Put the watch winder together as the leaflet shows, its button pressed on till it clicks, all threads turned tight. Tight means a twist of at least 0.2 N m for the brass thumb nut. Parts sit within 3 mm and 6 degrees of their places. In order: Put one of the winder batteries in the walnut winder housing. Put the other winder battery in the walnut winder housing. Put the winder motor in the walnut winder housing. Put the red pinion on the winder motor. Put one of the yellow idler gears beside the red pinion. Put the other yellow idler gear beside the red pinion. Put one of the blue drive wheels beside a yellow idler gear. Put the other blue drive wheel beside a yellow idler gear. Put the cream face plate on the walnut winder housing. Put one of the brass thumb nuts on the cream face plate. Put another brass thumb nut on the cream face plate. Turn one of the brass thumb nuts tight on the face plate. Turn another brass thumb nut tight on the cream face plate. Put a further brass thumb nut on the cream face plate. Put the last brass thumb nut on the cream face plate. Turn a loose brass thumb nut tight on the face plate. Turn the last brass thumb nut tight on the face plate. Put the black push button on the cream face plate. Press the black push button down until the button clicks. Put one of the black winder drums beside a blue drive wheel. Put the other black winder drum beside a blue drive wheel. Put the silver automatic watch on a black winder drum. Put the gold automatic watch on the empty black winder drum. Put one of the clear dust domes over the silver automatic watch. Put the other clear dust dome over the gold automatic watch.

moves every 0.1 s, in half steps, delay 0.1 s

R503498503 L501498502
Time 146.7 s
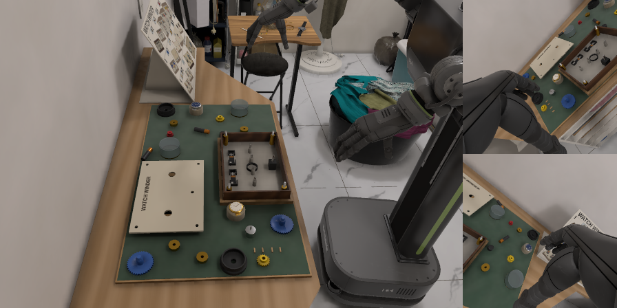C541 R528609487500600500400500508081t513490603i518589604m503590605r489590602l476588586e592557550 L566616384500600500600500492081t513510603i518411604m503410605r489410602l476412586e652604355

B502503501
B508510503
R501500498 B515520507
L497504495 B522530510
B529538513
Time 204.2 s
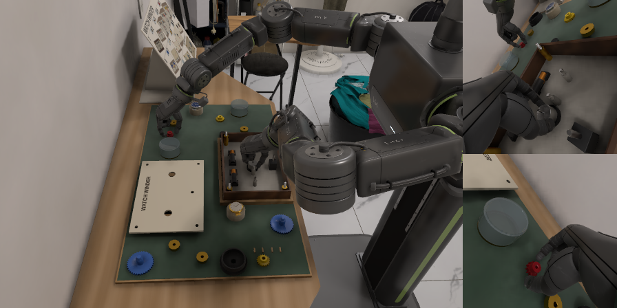C541 R457674471500600500408500461017t513519604i513560606m506537562r492534555l482533550e538605517 L519671435500600500589500454011t514477604i513444605m506462554r492465548l482465544e539601352

hold
hold
hold
Rt500504500i500495500 L501500498t500495499i501505499
Rt500505500i500494500 L501498498t500499500i500501500
Ri500494500 Lt500501500i500499500
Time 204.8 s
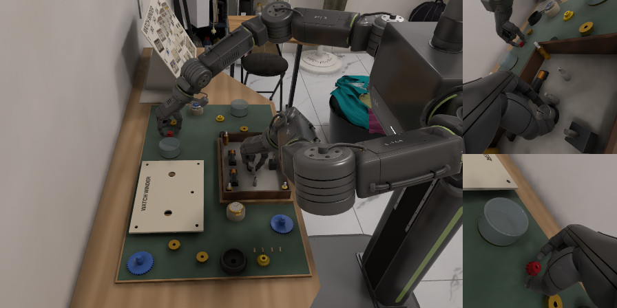C541 R457674471500600500408500461014t513521604i513557606m506537562r492534555l482533550e538605517 L519671435500600500589500454012t513477604i513444605m506462554r492465548l482465544e539601352

Rt500504500i500494500 L502494499t500501500i500498500
Rt500504500i501494500 L502482499t500502500i500498500
Ri501494500e499502498 L504464495500502500500t500503500i500497500e502470494
Rt500501500i500497499 L505446476500508500500t500504500i500496500m500501502r500500502l500500501
Rt500505498i501493497m500500499r500500499l500500499 L504436451500516500500m500501504r500501504
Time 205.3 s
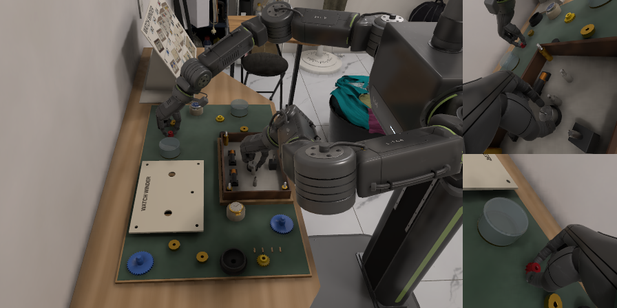C541 R457674471500600500408500461006t513525605i513550606m506537562r492534555l482533550e538605517 L519668434500600500588500453016t513480604i513441606m506462554r492465548l482465544e539597350

Rt500507498i501492497m500500497r500500497l501500498 L505446418500524500500m500501506r500501503l501502503
Rt500509498 L506464392500530500500m500500505l500501503e566458386
Rt501508498m500500497l501500498 L507482375500534500500m500500504r500500502
Rm500500497r500500498l500500498 L507490367500534500500l500500501
Ri501493498r500500498l500500498 L507496367500534500500l500500501
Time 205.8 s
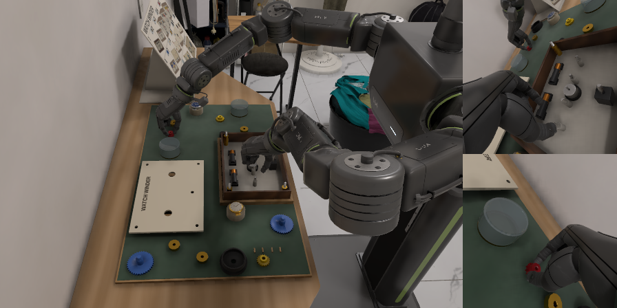C541 R457674471500600500408500461004t513526604i513549605m506537559r492534552l483533548e538604517 L519660415499600500578501437020t513483604i513438606m506463561r492466552l482466547e553589327

L507498367500534500500r500500502l500500501
Rm500500497r500500498l500501498 L507500369500534500500l500500501e608508415
L505500368500534500500r500500502l501501502e610528423
L505502366500534500500e604534436
L507506369500534500500
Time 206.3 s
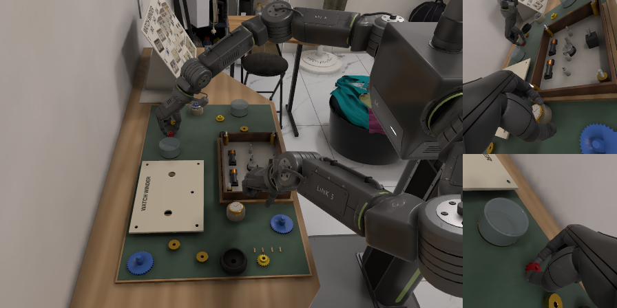C541 R457674470500600500408500461004t513526604i513549605m506537555r492534550l482534545e538605517 L520660387499600500560501420020t513483604i513438606m506463562r492466555l482467549e576591309

Rm500501500r500501499l500501499 L507516375498534499500
L507528388498532499500
L505538416498526499500
L503542447500520500500
L501532473
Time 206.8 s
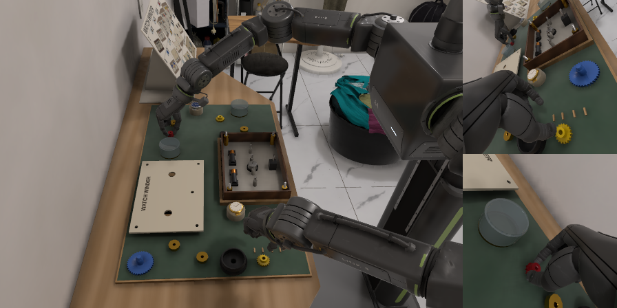C541 R457674470500600500408500461005t513527604i513549605m506538554r492535549l482535544e538605517 L521665363499600501542501409020t513483604i513438606m506463562r492466555l482467550e588597303

L501516490498506499500
L502504499
hold
hold
hold
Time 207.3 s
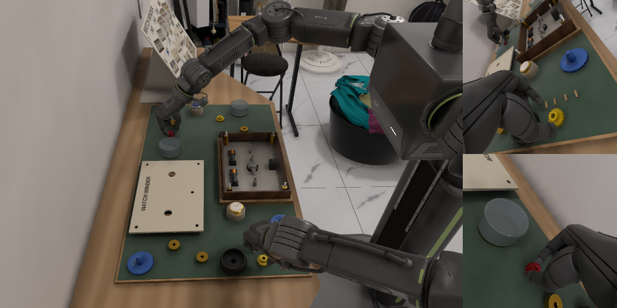C541 R457674470500600500408500461005t513526604i513549605m506538554r492535549l482535544e538605517 L521668361500600500538500408020t513483604i513438606m506463562r492466555l482467550e587598303

hold
L501498504
R503500503
hold
hold
hold
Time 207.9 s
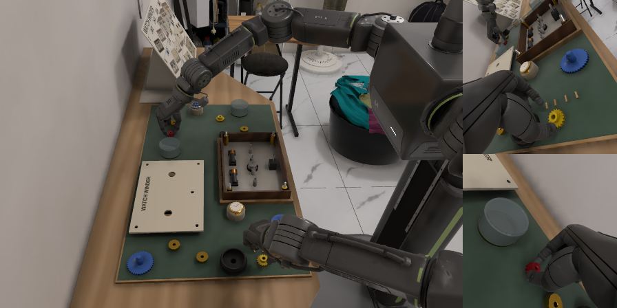C541 R457674471500600500408500461005t513527604i513549605m506538554r492535549l482535544e538605517 L521668362500600500538500408020t513483604i513438606m506463562r492466555l482467550e587598303

R504478499 L504506501t500498500i500502500
R509456496500498500500 L504514501t500495499i500505499
R530434484500496500500 L504522501t500498500i500502500
R557426469500494500500 L504526501t500497499i500504499
R587436452500492500500 L504524501t499501500i499499500
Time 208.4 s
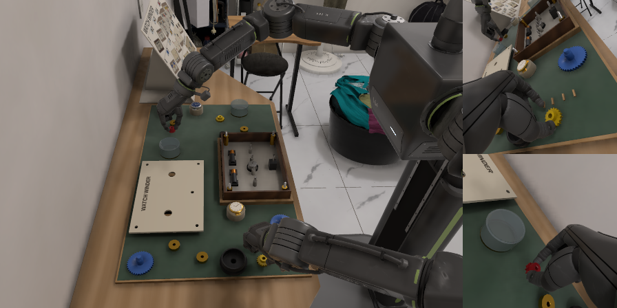C541 R461665468500600500408500460005t513527604i513549605m506538554r492535549l482535544e540600521 L521671362500600500538500408015t513480604i513441605m506463562r492466555l482467550e586599304

R608454442498490499500e522462533 L504518501
R621474433498490499500
R626488430500490500500 L501504502i500499500
R629496429501490498500
R629498427501490498500
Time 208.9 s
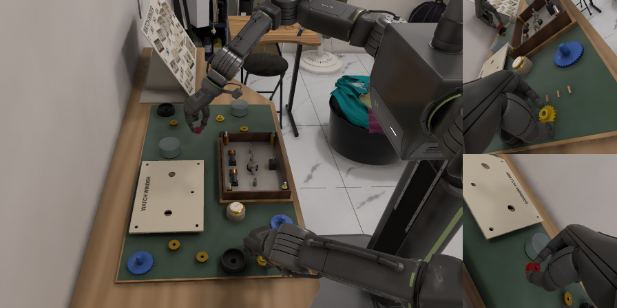C541 R484659455499600500411500454005t513527604i513549605m506538554r492535549l482535544e544595527 L521673362500600500538500408016t512480604i512440605m506463562r492466555l482467550e586599304

R629500427499490498500e497502497
R629502429498490499500e490502485
R624506432498492499500
R616510436501492498500
R595516446501492498500
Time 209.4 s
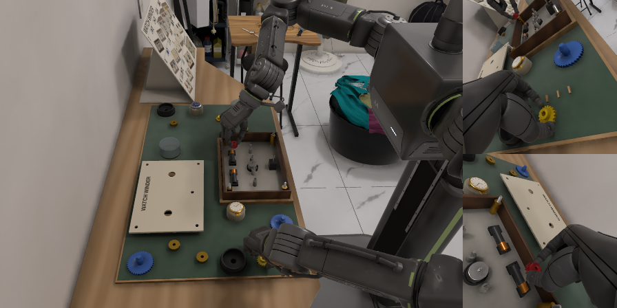C541 R510660440499600500414499449005t513527604i513549605m506538554r492535549l482535544e542596524 L521674362500600500538500408016t512480604i512440605m506463562r492466555l482467550e586599304

R569520462
R542518479498496499500
hold
hold
R504500501
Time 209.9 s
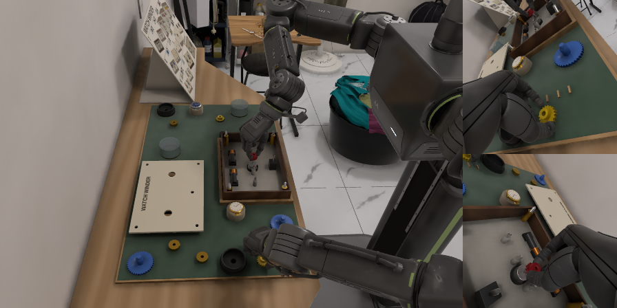C541 R519663434500600500416500446005t513527604i513549605m506538554r492535549l482535544e540599521 L521673362500600500538500408016t512480604i512440605m506463562r492466555l482467550e586599304

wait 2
Lt500496500i500504500
R499500502
R499504502 Li500504500
R499506502 Lt500497500i500504500
R502510501 Li500504500
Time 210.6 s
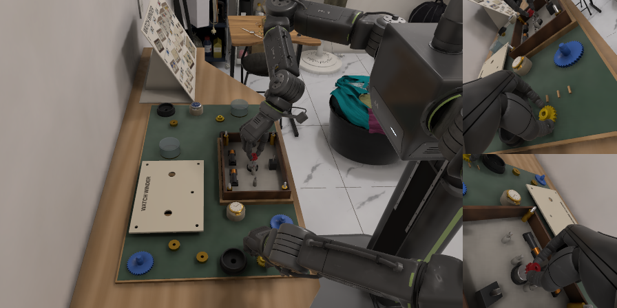C541 R518664434500600500416500446005t513527604i513549605m506538554r492535549l482535544e540600521 L521674362500600500538500408011t513477604i513444605m506463562r492466555l482467550e586599304

R502510501 Lt500497500i500504500
R502510501 Li501504500
R501510502 Lt500497500i501505500
R501510502 Lt500497500
R501510502 Lt500501500i500501500
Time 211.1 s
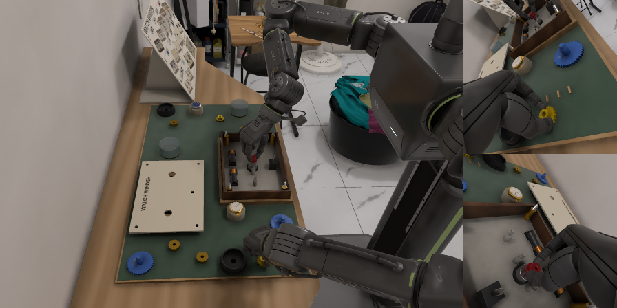C541 R518666434500600500416500446004t513527604i513549605m506538554r492535549l482535544e540601521 L521673362500600500538500408005t513474604i513449606m506463562r492466555l482467550e586599304

R502510501 Lt500496499i500505498m500500499r500500499l500500499
R504510501 Lt501493498i501507497m500500497r500500497l500500498
R504508501 Lt501492498i501507498
Lm500500497l501500498
Lm500500497r500500498l501500498
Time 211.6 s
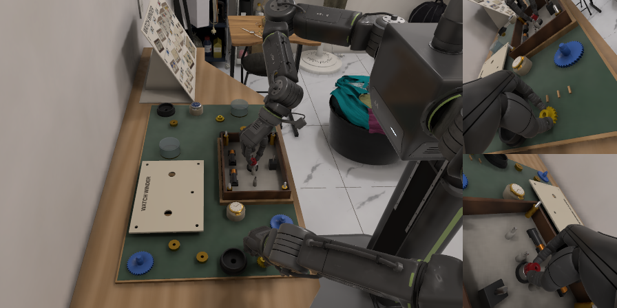C541 R519668434500600500416500446004t513527604i513549605m506538554r492535549l482535544e540602520 L521673362500600500538500408005t513474604i513450605m506463559r492466553l482467548e586599304

Lr500500498
Lt500493498m500500497r499500498l500500498
hold
Rt500505499i501494499r500501500 L502496501m500500498r500499498l500499499
Rt500502500i500498500 L501480502500498500500
R501498502t500499500i500501500r500499500 L500460508500494500500e509482498
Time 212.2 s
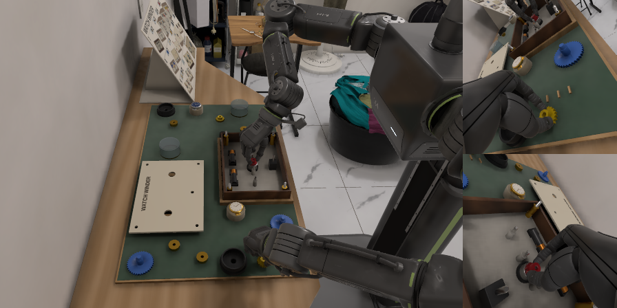C541 R519668434500600500416500446005t513526604i513549606m506538554r492535549l482535544e540602520 L521673362500600500538500408005t513473604i513450606m506463555r492466550l482467545e586599304

R501498502t500499500r500499500 L500436529500484500500r500499499l500499499
R501494502t500498500i500502500 L500424556500476500500
R501480502t500498500i500503500e499482498 L499432589500468500500
R500464506t500495500i499508500m500500501r500500501l500500501 L498450614500466500500e443476525
R490448528500504500500t500495500i500508500m500499504r500500503l500499503 L498472630502464501500
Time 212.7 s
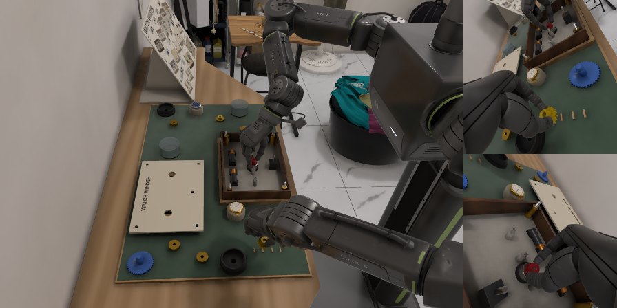C541 R519666434500600500416500446009t513524604i513552606m506538555r492534549l482535544e540600521 L521661372500600499551500414005t513473604i513450606m506463555r492464549l482466544e583594305

R479442558500506500500m500500503r500499503 L498486637502462501500
R466450588500508500500m499499505r500498503l501498504 L499492641502462501500
R458466609500508500500m499499504r500499502 L498496643502462501500
R454482622500510500500m500499504r500500502e576486584 L496498643503462503500
R451492625500510500500m500500502l500500501e576492576 L497500641503462503500
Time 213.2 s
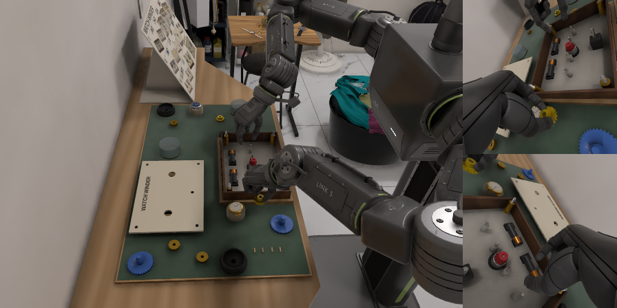C541 R512657449500600500413500450016t513519604i513560606m505536561r492533553l482533549e551595535 L520659400500600499572499430005t513473604i513450606m506463555r492464549l482466544e561592319

R451496627500510500500r500500501l500500501e575496565 L497504634503462503500
R451500627500510500500r500500501 L497508626502466501500
R453504628502510501500 L500516602502470501500
R454510624502510501500r500501501 L500520573502478501500
R457528613502510501500 L503516540501486502500
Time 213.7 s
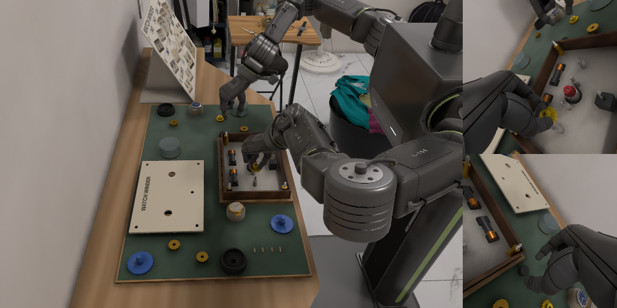C541 R502657476500600499410500456017t513519604i513560606m505536562r492533554l482532550e567595547 L519660426500600500586500450005t513473604i513450606m506463555r492464549l482466544e543598341

R463544598502508501500 L501508517
R474554568502508501500
R486552540
R495538517
hold
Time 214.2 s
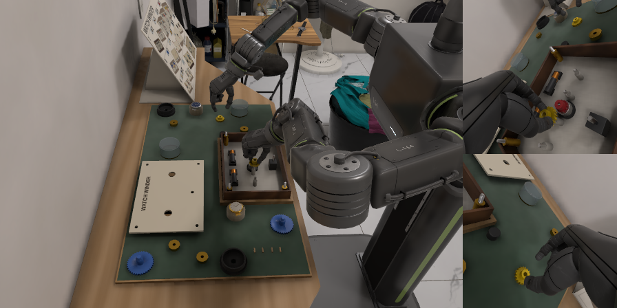C541 R496666493500600500408500461017t513519604i513560606m505536562r492534555l482532550e570599549 L519662429499600500589501453005t513473604i513450606m506463555r492464549l482466544e542599344

hold
hold
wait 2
R501498496
R502498494e493492496 L502500494e502492501
Le501494496
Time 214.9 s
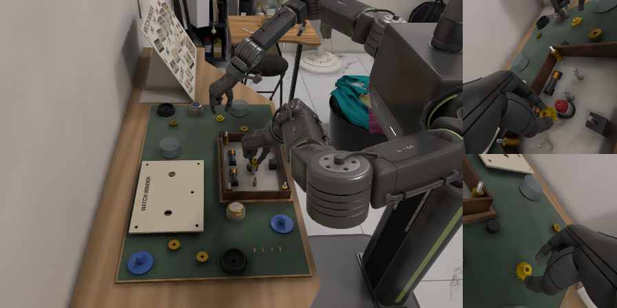C541 R495668493500600500408500461017t513519604i513560606m505536562r492534555l482532550e570599549 L519662429499600500588501453005t513473604i513450606m506463555r492464549l482466544e542599344

R501496496
hold
hold
hold
R502502499 L502500499
R502506499
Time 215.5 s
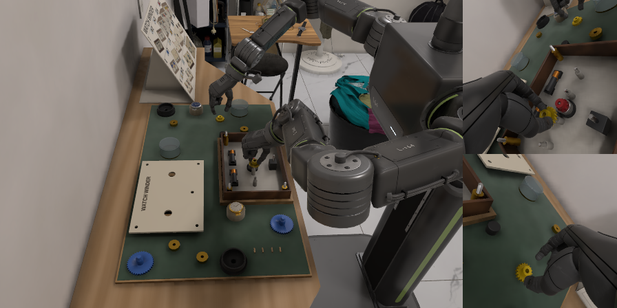C541 R495668493500600500408500461017t513519604i513560606m505536562r492534555l482532550e569598549 L519662429499600500588501453005t513473604i513450606m506463555r492464549l482466544e542598344

R501510498 L502502499
R501512496
R501512496 L502504499
R502512499 L502504499
R502512499 L502504499
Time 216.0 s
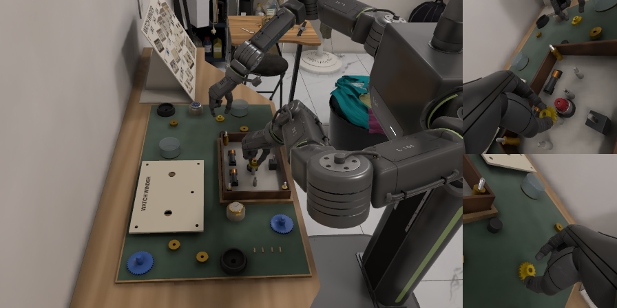C541 R495670492500600500408500461017t513519604i513560606m505536562r492534555l482532550e569599549 L519663429499600500588501453005t513473604i513450606m506463555r492464549l482466544e542599344

R502514499 L502506499
R502514499 L502508499
R502510499 L501510498
L501510498
L501510498500500500500
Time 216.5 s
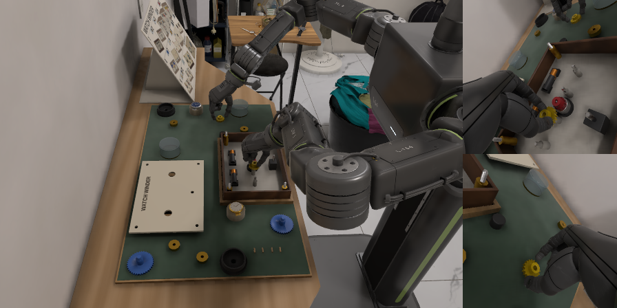C541 R495673492500600500408500461017t513519604i513560606m505536562r492534555l482532550e568600548 L519665429499600500588501453004t513473604i513450606m506463555r492464549l482466544e542600344

R502500499 L502510499
L502510499
L502510499i502508497
L502510499
hold
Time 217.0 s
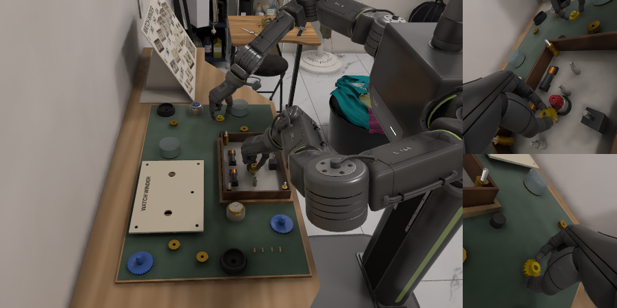C541 R495673492500600500408500461017t513519604i513560606m505536562r492534555l482532550e568600548 L519667429499600500588501453004t512473604i514451605m506463555r492464549l482466544e541602345

hold
L502498499
hold
hold
hold
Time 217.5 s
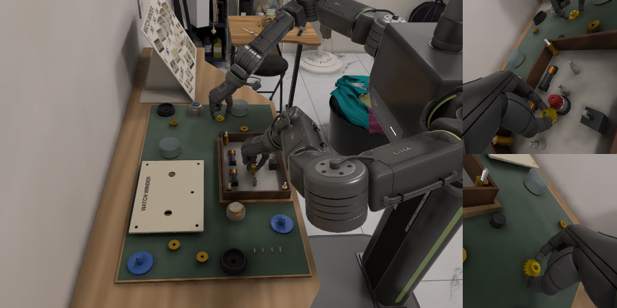C541 R495673492500600500408500461017t513519604i513560606m505536562r492534555l482532550e568600548 L519667429499600500589501453004t512473604i514451605m506463555r492464549l482466544e541602345

hold
hold
L503498497t501497499i500504499
R500498500 Lt500499500i500501500
L503496497t500501500i500499500
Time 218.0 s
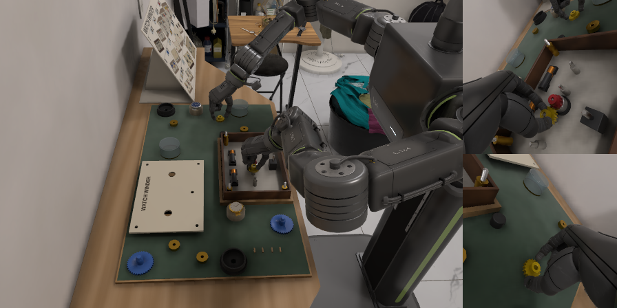C541 R495673493500600500408500461017t513519604i513560606m505536562r492534555l482532550e568600548 L519667429499600500588501453004t512473604i514450605m506463555r492464549l482466544e542602345

L502492499t500502500i500499500
L504476495500504500500t500502500i500498500
L506460485500510500500t500503500i500497500
L517454455500522500500t501506500i500493500m500500503r500500502l500500501
L528458423500536500500t501505500i499493500m500500505l500501503
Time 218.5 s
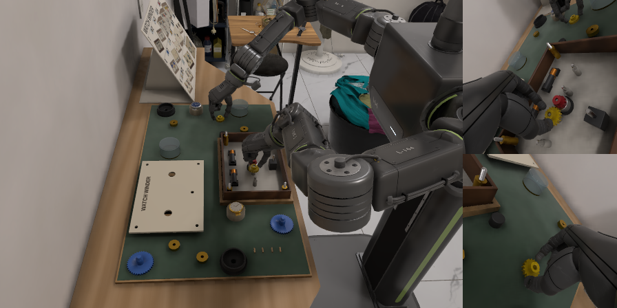C541 R495673493500600500408500461017t513519604i513560606m505536562r492534555l482532550e568600548 L520662427499600500586501449010t512477604i514446605m506463555r492464549l482466544e543598341

L538472397501544498500m500500505r500502503e581460386
L543484386501548498500m500500504r500502503
L545492382501550498500i499499500m500500503r500501504l500500501
R502500499 L545500382500550500500l500500501
L544510384500550500500r500500502l500500501
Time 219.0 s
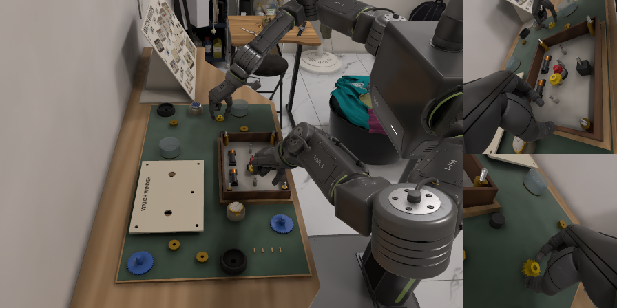C541 R495673493500600500408500461017t513519604i513560606m505536562r492534555l482532550e568600548 L528659404500600500564500423016t513481604i513440605m506463562r492466554l482467547e563592317

L542522389501548498500l500501503e612514428
L533536414501542498500e583526451
L524544440502534499500
L514534467500522500500
L506520485
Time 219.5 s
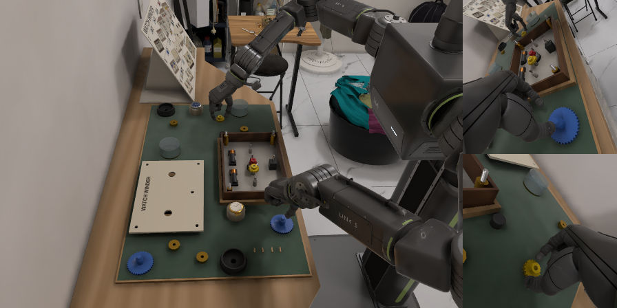C541 R495673492500600500408500461017t513519604i513560606m505536562r492534555l482532550e568600548 L534665387500600501540501408016t513481604i513440605m506463562r492466555l482468550e580596307

hold
hold
hold
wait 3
R501500502
hold
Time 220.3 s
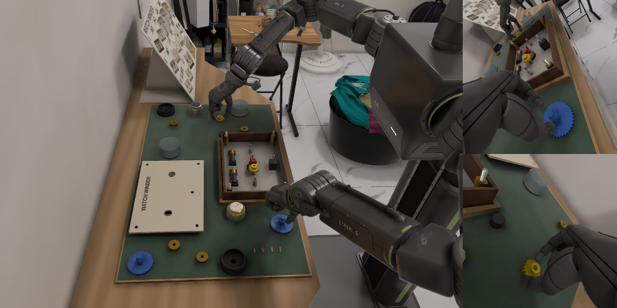C541 R495673492500600500408500461017t513519604i513560606m505536562r492534555l482532550e568600548 L534666386500600500539500408016t513481604i513440605m506463562r492466555l482468550e580596306

hold
hold
Rt500503500i500495499 L501506502
Rt500505500i500493499 L503514505
L503524505
Rt500505500i500496500 L503530503
